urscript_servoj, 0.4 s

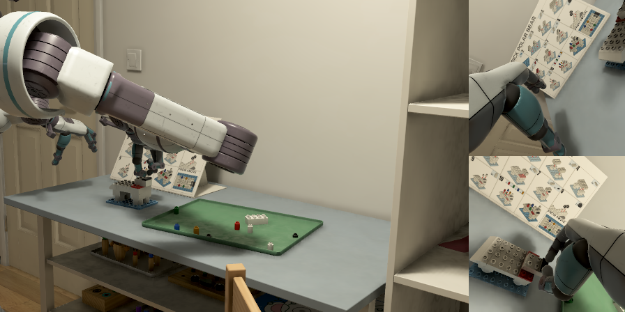R joints 79 49 -68 125 29 -93 82, 645 -156 102, 0 0 -100, 97 -25 0, 2, tips 24 41 134, 27 71 136, 9 54 93. L joints 76 52 -67 129 13 -73 40, 680 148 142, 40 26 -88, -84 48 -24, 119, tips 22 14 152, 30 -130 154, 6 -130 154. Torso joints 432. Camera -1048 -1081 567, 92 34 -20, 35 -94 3
servoj([1.3863, 0.8516, -1.1850, 2.1904, 0.5003, -1.6232, 1.4232]) # right
rq_move(252) # right
set_thumb([0.024, 0.041, 0.134]) # right
set_index([0.027, 0.071, 0.136]) # right
set_middle([0.009, 0.054, 0.093]) # right
servoj([1.3344, 0.9060, -1.1679, 2.2539, 0.2183, -1.2828, 0.6953]) # left
rq_move(0) # left
set_thumb([0.022, 0.014, 0.152]) # left
set_index([0.030, -0.130, 0.154]) # left
set_middle([0.006, -0.130, 0.154]) # left
set_torso([0.432])

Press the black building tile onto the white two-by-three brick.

servoj([1.3821, 0.8511, -1.1867, 2.1877, 0.4954, -1.6193, 1.4237]) # right
rq_move(255) # right
set_thumb([0.024, 0.044, 0.132]) # right
set_index([0.028, 0.068, 0.134]) # right
set_middle([0.009, 0.054, 0.091]) # right
